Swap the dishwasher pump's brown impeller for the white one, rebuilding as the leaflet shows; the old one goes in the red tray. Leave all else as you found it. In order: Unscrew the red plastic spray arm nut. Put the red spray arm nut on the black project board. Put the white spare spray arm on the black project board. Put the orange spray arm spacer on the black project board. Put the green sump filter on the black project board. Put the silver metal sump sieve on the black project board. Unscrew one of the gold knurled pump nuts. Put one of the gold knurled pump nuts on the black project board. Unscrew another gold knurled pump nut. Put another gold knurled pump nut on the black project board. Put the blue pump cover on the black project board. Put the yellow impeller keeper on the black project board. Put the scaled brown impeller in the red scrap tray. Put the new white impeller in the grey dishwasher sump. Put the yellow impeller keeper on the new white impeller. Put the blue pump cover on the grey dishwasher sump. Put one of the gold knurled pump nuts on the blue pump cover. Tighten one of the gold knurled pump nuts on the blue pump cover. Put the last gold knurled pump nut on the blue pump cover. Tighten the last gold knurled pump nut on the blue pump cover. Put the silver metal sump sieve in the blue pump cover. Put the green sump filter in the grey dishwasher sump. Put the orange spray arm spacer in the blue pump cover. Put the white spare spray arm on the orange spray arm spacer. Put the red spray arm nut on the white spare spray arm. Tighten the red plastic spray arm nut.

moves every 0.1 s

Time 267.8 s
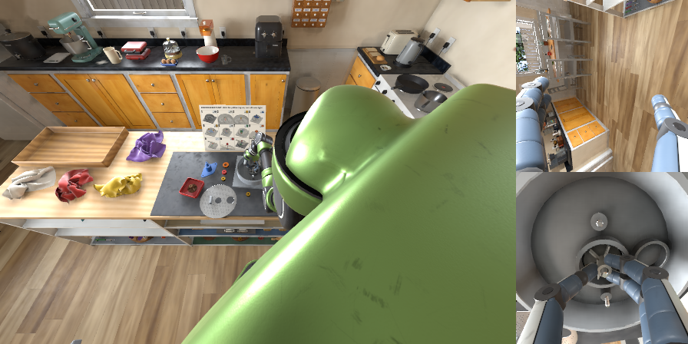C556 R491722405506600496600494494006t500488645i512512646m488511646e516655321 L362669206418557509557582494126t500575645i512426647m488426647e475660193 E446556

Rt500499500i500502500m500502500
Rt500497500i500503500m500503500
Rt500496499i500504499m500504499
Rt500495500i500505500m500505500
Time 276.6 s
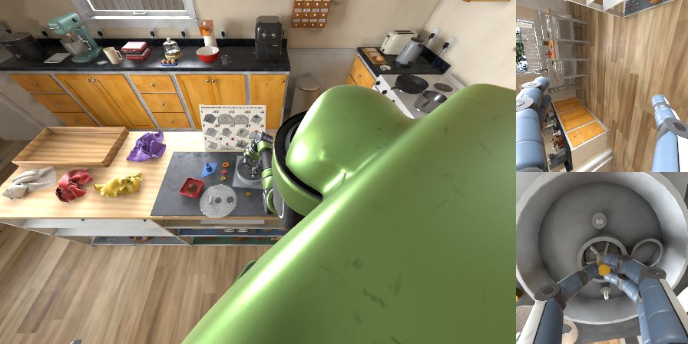C556 R491718405505600498600495494004t500488645i512510646m488509646e516655320 L362669206418557509557582494126t500575645i512426647m488426647e474661193 E446556

R501499500
hold
hold
hold
R501499499
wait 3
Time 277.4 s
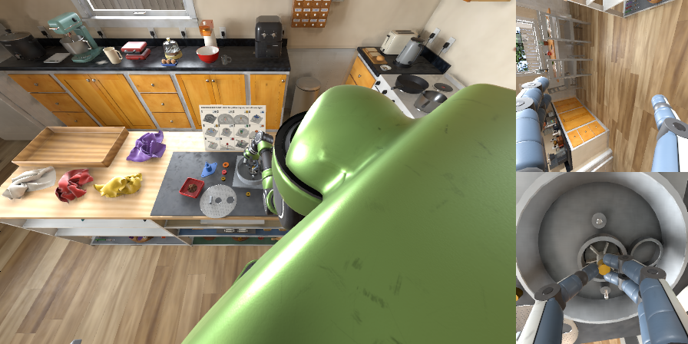C556 R491718405505600498600495494004t500488645i512510646m488509646e516656319 L362669206418557509557582494126t500575645i512426647m488426647e474661193 E446556

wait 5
Rt500508497i500492497m500494498
R500501500t500501500i500499500m500499500
R500502500t500499500i500501500m500501500
Rt500498500i500502500m500502500
Rt500497500i500503500m500503500
Rt500494500i500507500m500508500
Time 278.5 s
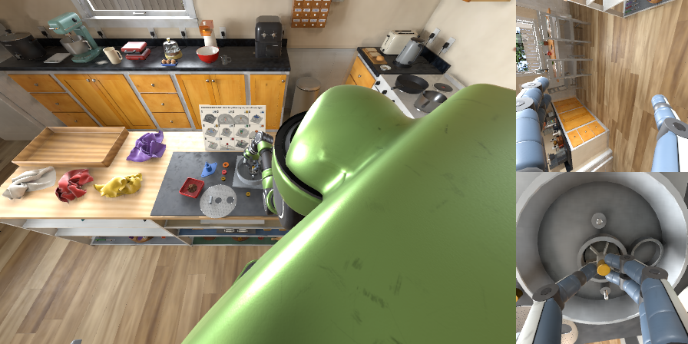C556 R491718405505600498600494494010t500485645i512512647m488512646e516656319 L362669206418557509557582494126t500575645i512426647m488426647e474660193 E446556

Rt500485500i500518500m500518500
Rt500484500i500519499m500523499
Ri500513500m500514500
Rm500505500
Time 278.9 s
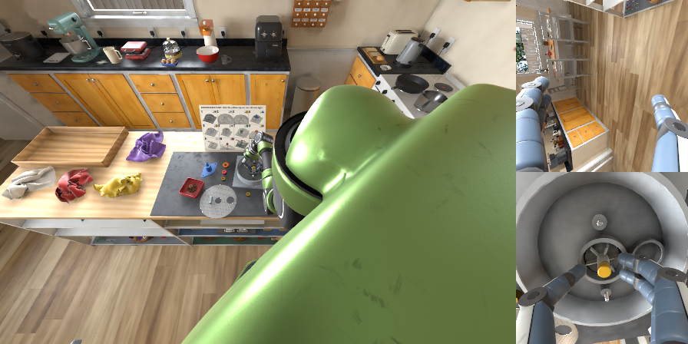C556 R491719405505600498600494494044t500469645i512530646m488532646e516655319 L362669206418557509557582494126t500575645i512426647m488426647e475660193 E446556

hold
hold
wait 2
R500495499
R500486499
